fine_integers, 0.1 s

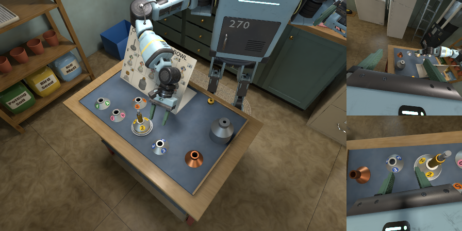R 583 -354 120, 55 -17 -82, -29 -96 0, 55. L 421 185 521, 64 -66 -39, -67 -73 13, 110. Base. Camera 1064 -186 903, -55 -11 -83, -19 98 0
58312,-35361,12044,28826,-4330,9054,5467,42101,18468,52117,21461,-7322,13427,11000,0,0,0

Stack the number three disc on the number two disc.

62460,-33374,10167,29432,-2354,9240,5467,42147,18428,52076,21466,-7323,13416,11000,-20,-10,-1
